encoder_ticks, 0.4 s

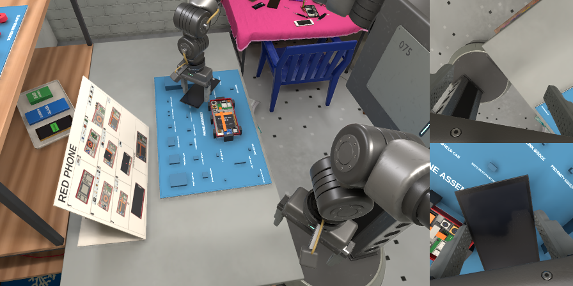R joints 95 53 -119 95 -65 1 -97, 503 -433 71, 1 -1 -100, 74 -67 1, 77. L joints 123 27 -117 133 -62 15 -132, 402 189 245, 0 0 -100, 59 -81 0, 110. Torso joints 759. Base. Camera 623 349 836, -14 -58 -80, -97 23 0
3133,2649,697,3127,1304,2056,949,77,3451,2352,716,3558,1338,2214,550,110,759,0,0,2048

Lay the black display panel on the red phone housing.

3128,2612,700,3307,1298,1988,895,72,3452,2352,716,3559,1338,2214,550,110,759,0,0,2048
